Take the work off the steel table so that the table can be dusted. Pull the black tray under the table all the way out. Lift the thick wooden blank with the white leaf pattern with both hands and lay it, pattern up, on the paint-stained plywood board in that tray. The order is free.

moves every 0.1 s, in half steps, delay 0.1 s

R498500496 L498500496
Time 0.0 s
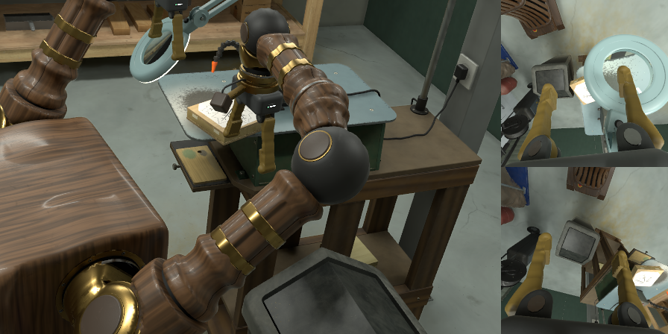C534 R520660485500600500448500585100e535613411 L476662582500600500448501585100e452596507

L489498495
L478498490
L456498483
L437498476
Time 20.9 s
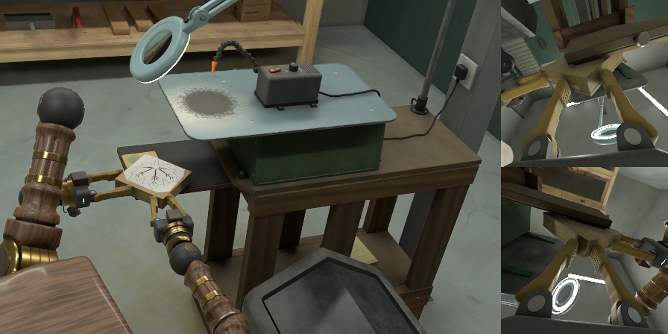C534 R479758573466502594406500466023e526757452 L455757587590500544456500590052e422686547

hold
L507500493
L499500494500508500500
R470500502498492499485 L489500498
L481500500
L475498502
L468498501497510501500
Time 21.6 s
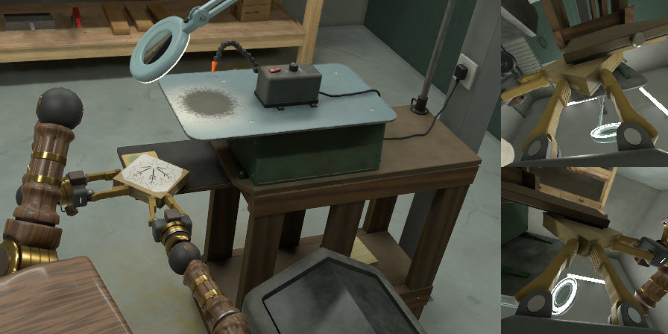C534 R477758573465502594406500465018e525756452 L453758587591500543457500591051e421687547

R486498493 L457498493495516504500
R498496477 L438496481490526508500
R512496460500498500540 L439496470486528510500e490500501
R513496465500500500540 L460496474490520508500
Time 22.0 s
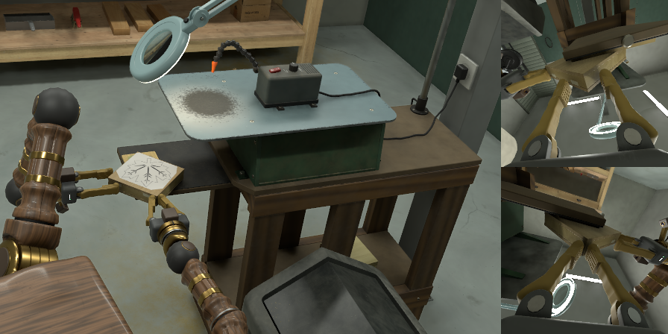C534 R476758573463503593407500463006e525756452 L446757587593503536464502593050e419688548

R507498478500500500540 L482498484
R500498493500500500540
R498500496500500500540
R497498498500500500535
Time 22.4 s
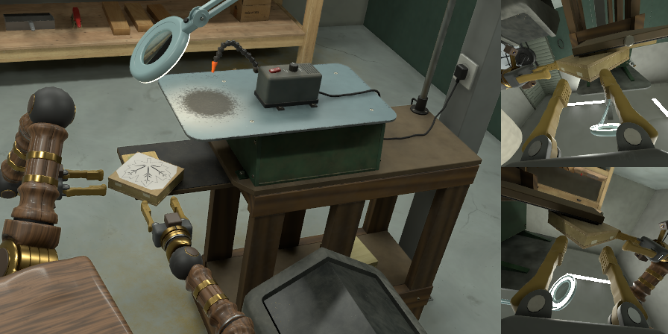C534 R478757569463503593407500463065e529756449 L441757584596507527472505596050e417687548

hold
R499498497
R499498494 L498498496500500500470
R505498482 L499498480496506502500
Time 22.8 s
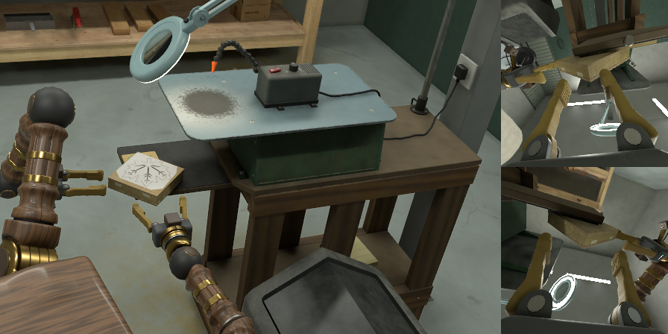C534 R477757569463503593407500463100e529756449 L441757584596507527472505596050e417687548

R510496466 L501498462495512504500e505488489
R521494442 L512498438491518506500e504478479
R530490421 L526498424490522508500
R535488406 L549498425490520508500
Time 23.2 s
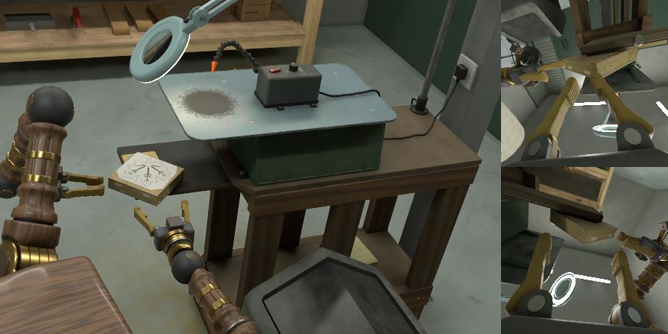C534 R479757564463503593407500463100e533756446 L442757579597510522477507597020e417686546

R539488396 L570498436493516507500
R539488396 L585500450495510504500
R536488401 L590500461498508503500e567486474
R529490419 L588500471e566490476
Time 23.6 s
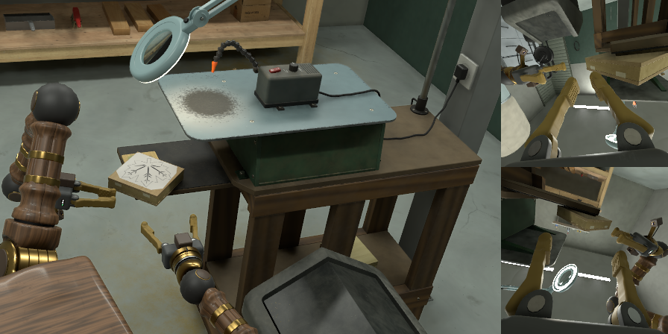C534 R486755548464503593407500464100e545756433 L453757568598514512486511598020e422681541

R520492439 L582500484499504502500
R511494464 L560500503
R504496483 L536500521
L514500533
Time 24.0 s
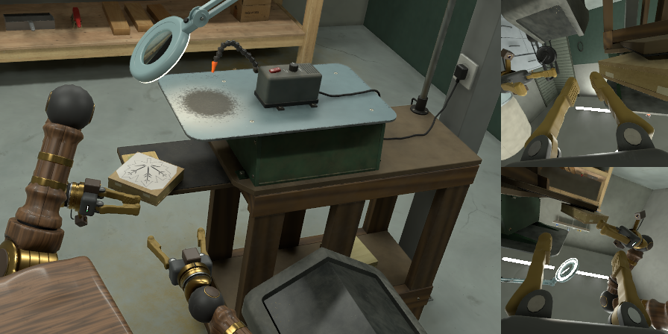C534 R490754537463503593407500463100e551755423 L466757564598515509489511599020e430679537

L504498538
L496498538
L494498539500500500500
L493498541
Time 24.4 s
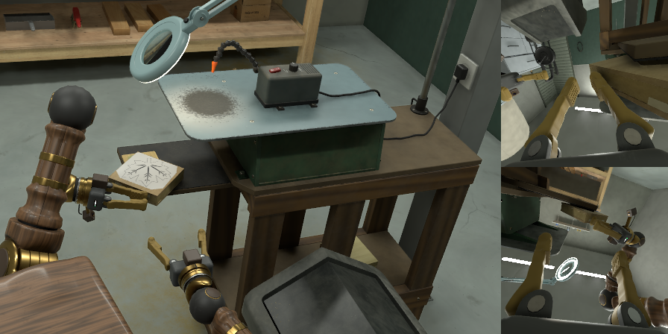C534 R490754536463503593407500463100e551755422 L469757570598515509489512599020e430680538

L493498541e514518519
L494498539
L494500539
L493500536
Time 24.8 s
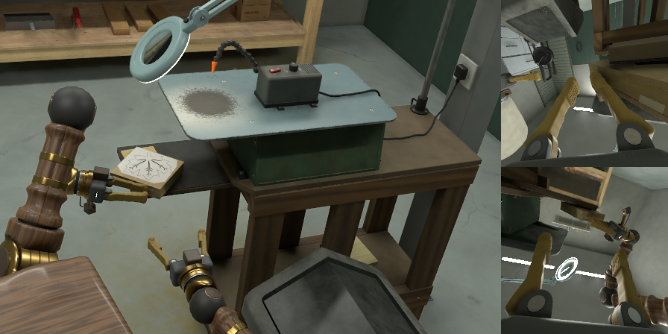C534 R491754536463503593407500463100e551755422 L469757577598516509489512599020e430682541

L493500533
L495498523
hold
L498498503
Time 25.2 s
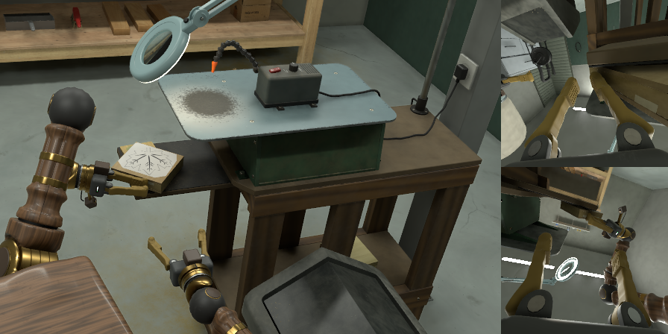C534 R490754536463503593407500463100e551755422 L468757583598515509489512599020e429683543

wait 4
R498498499
hold
hold
L492492487501498503500
L485480476498498506500
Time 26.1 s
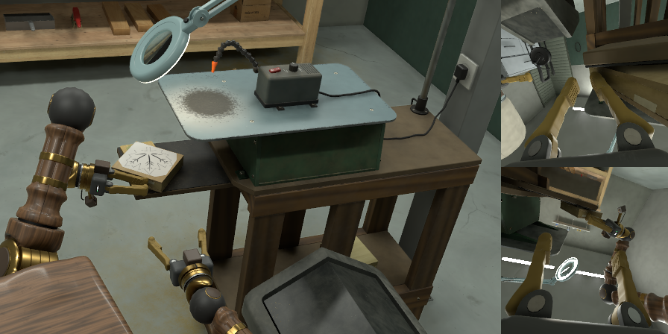C534 R491754536463503593407500463100e551755422 L468757583598515509489512599020e429683543

L472452477498494513500
L464432493499492521500e537454429
L460434536500490526500e542470444
L461452575500490529500e540496479
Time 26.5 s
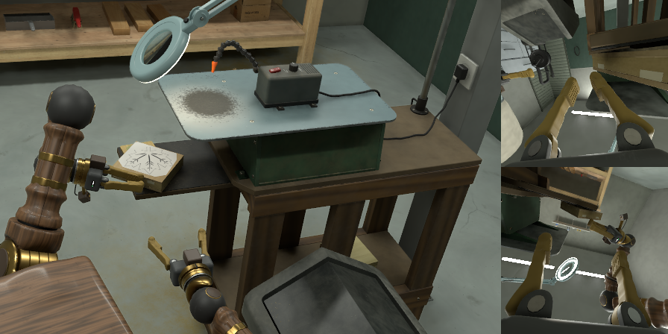C534 R491754536463503593407500463100e551755422 L465751581597522512485512598020e430677535

R497498501 L463476607499490528500e531520518
L466488618500490526500e526534541
L468496622500490526500e521544552
R496500502500500500460 L470500623501490524500e517550559
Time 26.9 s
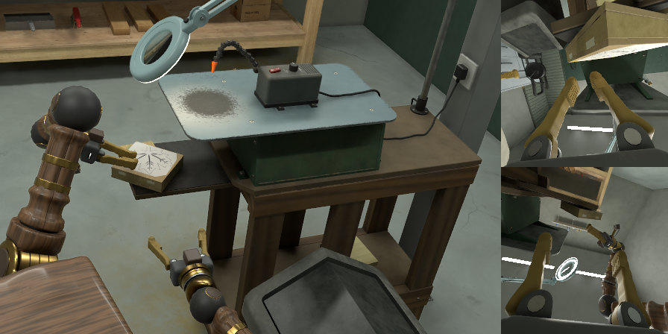C534 R491754536463503593407500463100e551755422 L459745596591538517479509597020e434677533

R494500513500500500460 L471502625499490523500e513556564
R490502529500500500460 L473506626499490523500e511564567
R486504555502500501460 L477510626499490523500e506572571
R480508575502500501460 L481516624500490522500e501582572
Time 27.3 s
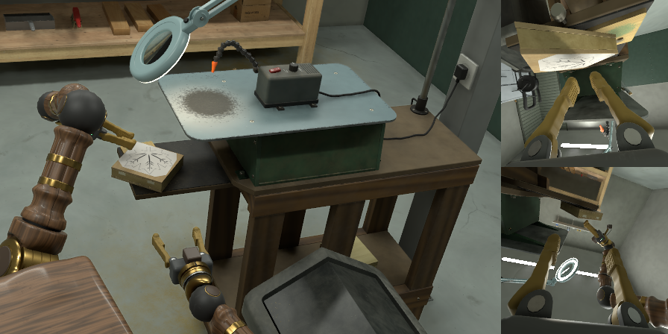C534 R490754538463503593407500463067e550755424 L454745617584551520473506596020e434684543

R477508590502500501460 L488522624501490520500e494592575
R475508593 L492530622501490517500e487604578
R475508596503500499500 L496540612501492517500e481614576
R475508596 L497548596500492514500e478616570
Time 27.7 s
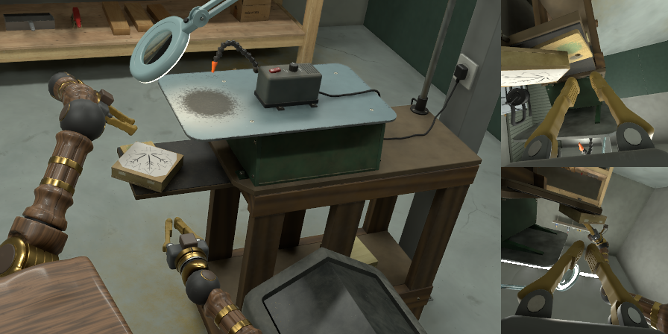C534 R487755552463502593407500463004e543756435 L452748638576561524468503595020e432697554

R477508595502500501500 L497554563501494510500e488596547
R477506590502500501500 L499552528501494506500
R480506575 L501544498
R484504557 L506532480502498501500
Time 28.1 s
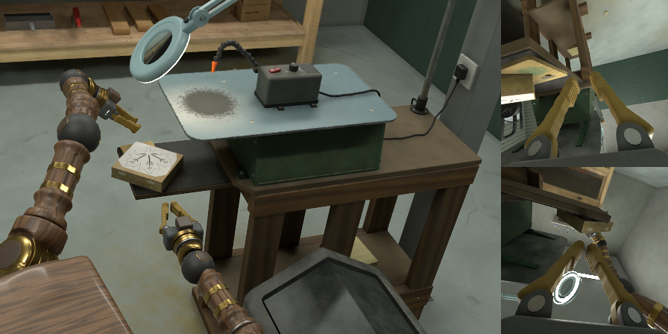C534 R483757569462501593407500462004e532756447 L452757651570566526465501594020e428710562

R491502532500500500500 L509520468
L512508460
L514502457
L514498457
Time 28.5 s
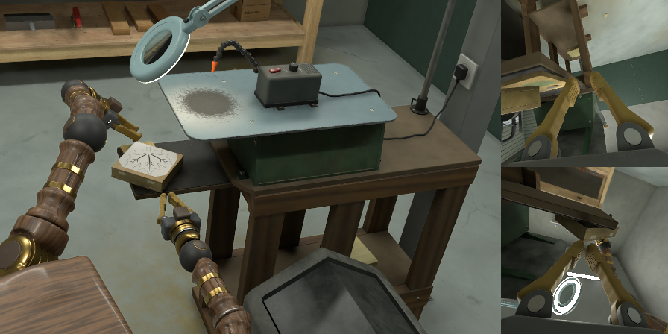C534 R481758576462500592408500462004e524755453 L454761647570566527464500593020e433707560

L514500457
L514500457
L514500457e542490480
L516498458
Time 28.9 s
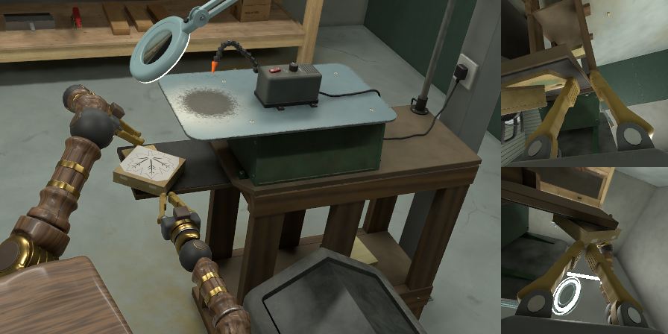C534 R482758576462500593407500462004e524755453 L456761640570566527463500593020e437701555

L516498458
L516498458
L513498458
L512498463
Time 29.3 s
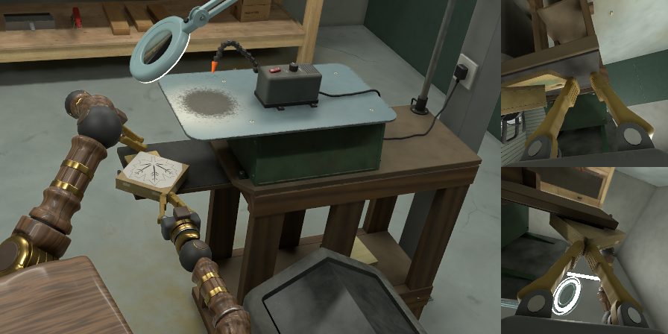C534 R482758576462500593407500462003e524755453 L459761633570566527463500593020e442697551

L508500474
hold
hold
hold
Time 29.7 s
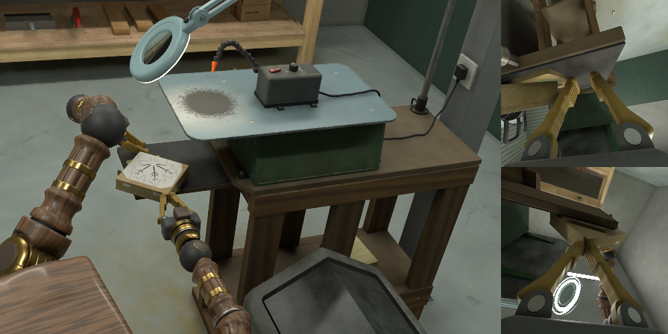C534 R482758576462500593407500462004e524755453 L461761629570567527464500593020e444694548

hold
R506498480500500500540 L490494512
R515496459500500500540 L479484525
R527492429500500500540 L455464525e483520522
R534490408500500500540 L432444513502500501540e474506514
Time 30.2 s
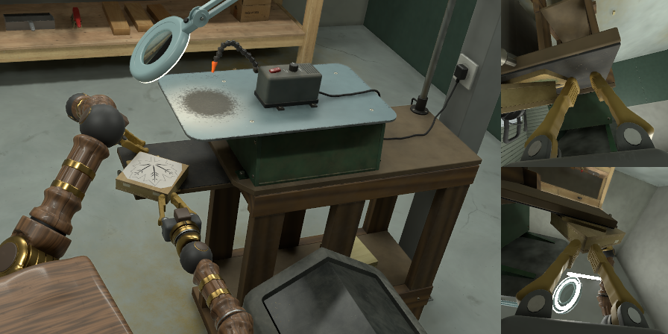C534 R483758574462500593407500462022e527756451 L460761631570567527464501593020e443695549

R540488395500500500540 L415430499502500501540e467494507
R542488391500500500537 L410428491500500500540e463488502
R535490406 L423438490500500500540
R526492427 L441454492500500500540
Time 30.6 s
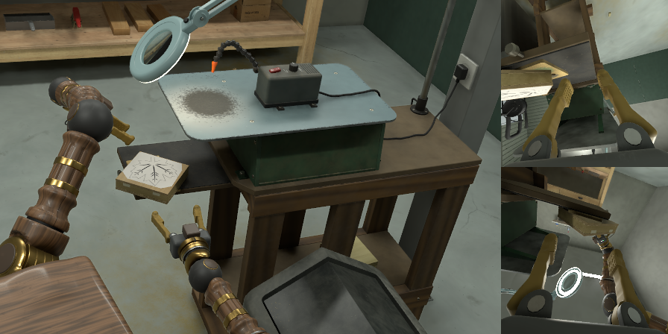C534 R489756558463500593407500463096e540756438 L448751632569567527464500593053e436692550

R514494457 L463472495500500500527
hold
R500498493
hold
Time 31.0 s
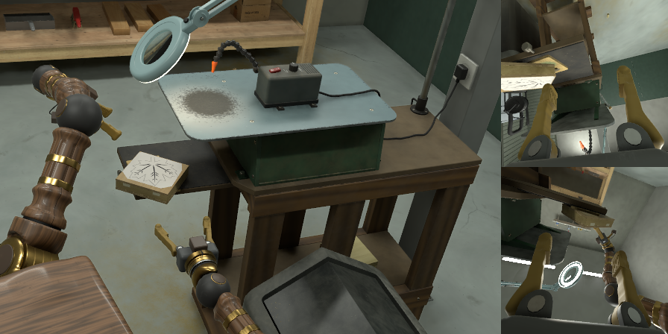C534 R493755549463500593407500463100e546756430 L440745631569567527464500593100e431690549

hold
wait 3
L501498498
hold
hold
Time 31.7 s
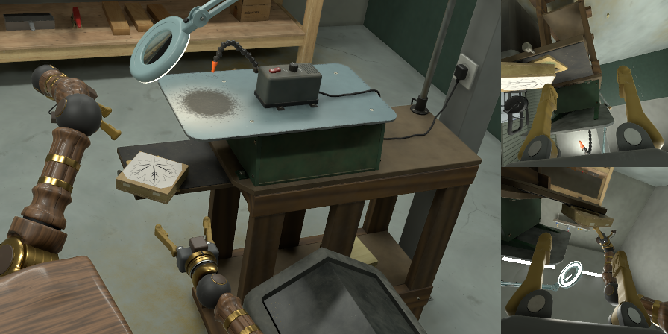C534 R493755549462500593407500462100e547756430 L440745631569567527464500593100e431690549

hold
hold
hold
hold
